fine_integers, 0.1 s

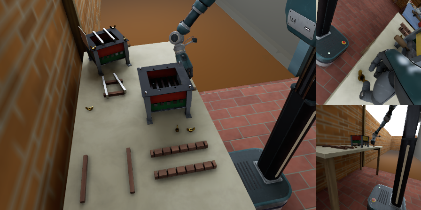R 370 -370 826, -1 1 -100, -18 98 1, 14, tips 17 26 106, 17 67 108, 6 44 74, -10 40 66, -21 39 60. Base. Camera 686 648 1594, -10 -72 -68, -98 18 -4
36978,-37030,82589,2899,-31166,-185,1411,1704,2629,10642,1720,6721,10768,605,4358,7405,-969,3993,6618,-2147,3913,5972,0,0,0

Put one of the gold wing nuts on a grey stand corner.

36990,-37145,81000,2881,-31235,-23,1442,1685,2623,10605,1687,6729,10768,599,4367,7357,-973,4000,6685,-2132,3921,5971,-2,-1,-4
